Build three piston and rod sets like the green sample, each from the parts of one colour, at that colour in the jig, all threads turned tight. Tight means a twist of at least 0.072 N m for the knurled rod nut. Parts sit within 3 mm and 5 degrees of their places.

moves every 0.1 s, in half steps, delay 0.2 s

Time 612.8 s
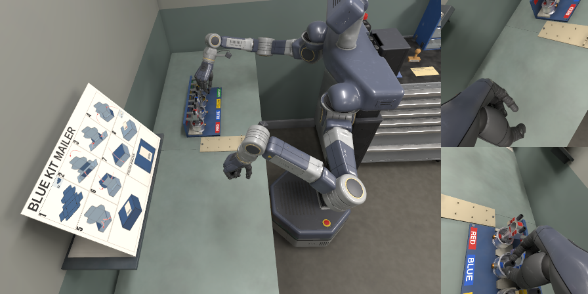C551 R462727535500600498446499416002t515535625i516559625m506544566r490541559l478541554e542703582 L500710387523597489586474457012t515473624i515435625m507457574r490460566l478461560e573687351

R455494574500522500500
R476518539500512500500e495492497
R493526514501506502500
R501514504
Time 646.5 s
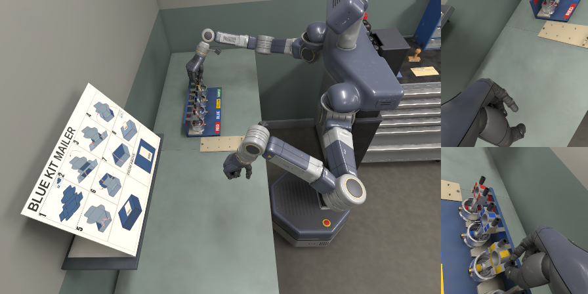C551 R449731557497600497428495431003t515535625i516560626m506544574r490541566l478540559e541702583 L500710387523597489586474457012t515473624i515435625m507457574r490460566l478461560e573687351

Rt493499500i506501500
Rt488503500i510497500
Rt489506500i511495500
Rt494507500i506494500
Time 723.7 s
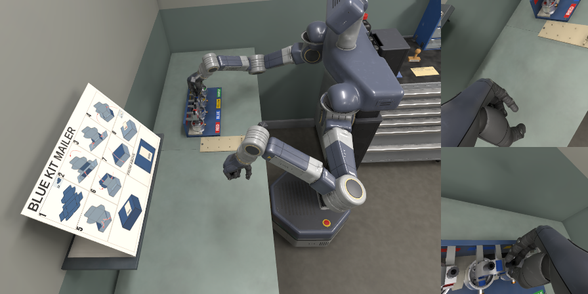C551 R449731532500600500421500561001t509540623i524554625m506558626r490542556l478541551e529713558 L500710387524597489586474457012t515473624i515435625m507457574r490460566l478461560e573687351

hold
Rt514518493
Rt507509497i499496498m500493497
R501498502t499500500i500499500m500499500
Rt500499500i500501500m500502500
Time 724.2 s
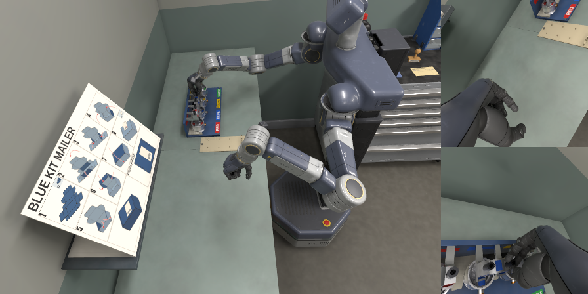C551 R449731532500600500421500561001t510540623i524554625m506557626r490543556l478541551e529713558 L500710387523597489586474457012t515473624i515435625m507457574r490460566l478461560e573687351

Rt500497500i500503500m500503500
R503498500t501497500i500505500m500503499
Rt503492500i500508500m500507499r500498502l500499501
Rt504492501i499509501m500505500r500497504l500498505
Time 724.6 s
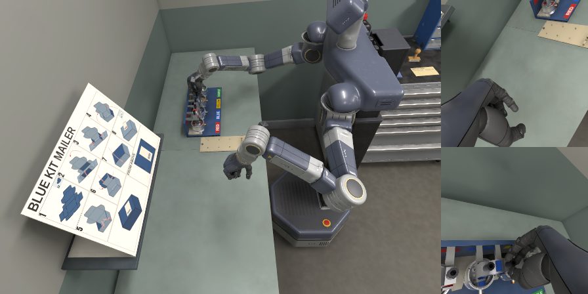C551 R449731532500600500421500561005t508537623i525556625m506560626r490543556l478541551e528713558 L500710387523597489586474457012t515473624i515435625m507457574r490460566l478461560e573687351

Rt504494501i499506501r500498507
Rt503497500r500500505
Rt502499500r500500503
Rr500500502l501500502
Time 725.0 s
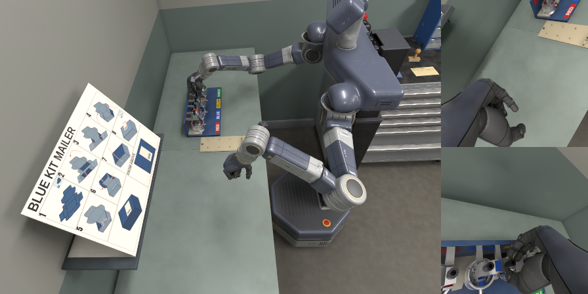C551 R449731532500600500421500561021t512529624i524565625m506565626r490540560l478539555e528713557 L500710387523597489586474457012t515473624i515435625m507457574r490460566l478461560e573687351

Rr500500502
Rr500500502
R503500503500478500500r500500502l500500502e509500519
R504500505499438498500
R504500507497412500500l500500502
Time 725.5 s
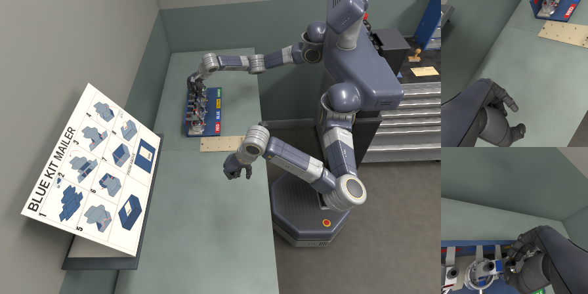C551 R449731532500600500421500561022t514528624i524565626m506566626r490541564l479539557e528713557 L500710387523597489586474457012t515473624i515435625m507457574r490460566l478461560e573687351

R504498507498404501500
R501498504498402501500e524500537
R500498503498402501500
R498498504498402501500
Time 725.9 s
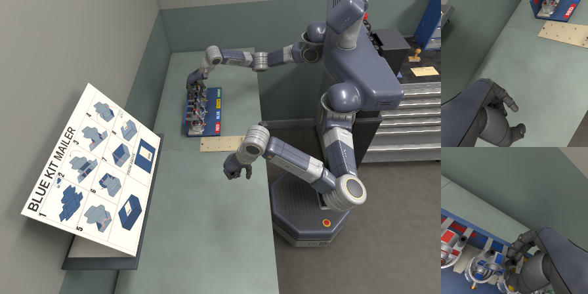C551 R449731533501600500400501508022t514528624i524565626m506565626r490541565l479539559e535716566 L500710387523597489586474457012t515473624i515435625m507457574r490460566l478461560e573687351

R500498503498402501500
R500498500497426503500
R502498499497464503500
R503498500
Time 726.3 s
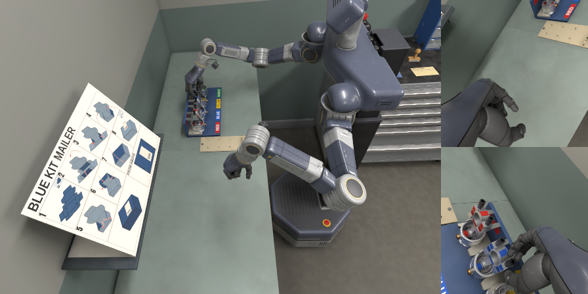C551 R449731534501600500421501439022t514528624i524565626m506565626r490541565l479539560e535712570 L500710387523597489586474457012t515473624i515435625m507457574r490460566l478461560e573687351

hold
hold
hold
Rt501503501i500495500m500495500
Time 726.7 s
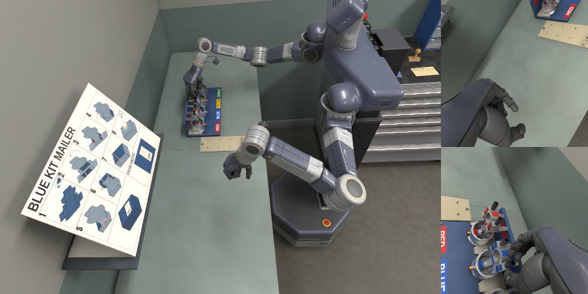C551 R448731533500600499431499427022t514528624i524565626m506565626r490541565l479539560e533710569 L500710387523597489586474457012t515473624i515435625m507457574r490460566l478461560e573687351

Rt501504501i500494500m500494500
Rt501505500i500494499m500494499
Rt500506500i500494500m500494500
Rt500506500i500495500m500495500
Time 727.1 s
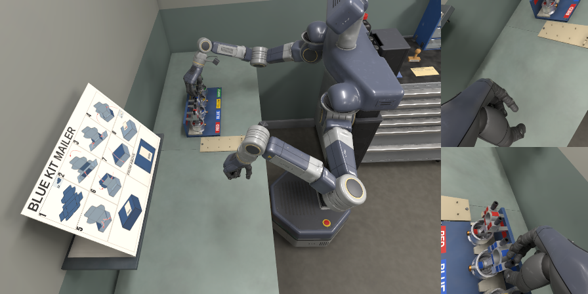C551 R448731533500600499431500427015t515531625i524561626m506561626r490541565l479539560e533710569 L500710387523597489586474457012t515473624i515435625m507457574r490460566l478461560e573687351

Rt500505500i500495500m500495500
Rt500502499i499498499m500499499
Rt501509497i499495498m500496498r500500499l500500499
Rt502517494i498492497m500493496r500500497l501500497
Rt502521492i498489496m500491495
R504498502500506500500r500500497
